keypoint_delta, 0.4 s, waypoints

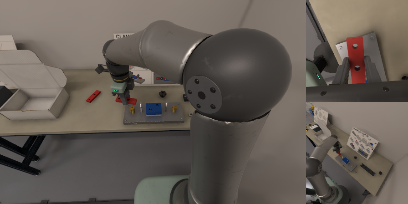R -122 425 395, 0 100 1, 19 -1 98, 28. Camera 547, 0 75 66, 100 0 0

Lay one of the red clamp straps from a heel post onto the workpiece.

R551500502511501509490501491
